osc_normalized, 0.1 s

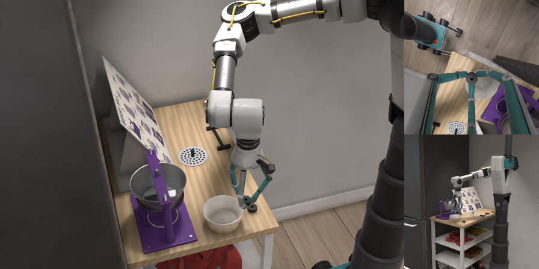R 471 -46 107, 1 0 -100, 99 -15 0, 23, tips 0 -17 199, 15 9 199, -16 10 199. Base. Camera 857 849 1109, -23 -75 -62, -95 32 -4

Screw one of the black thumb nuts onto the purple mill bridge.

[0.120, -0.007, 0.092, 0.001, 0.000, 0.040, 0.90, 0.000, 0.000, 0.000, 0.000, 0.000, 0.000, 0.000, 0.000, 0.000, 0.000, 0.000, 0.000]
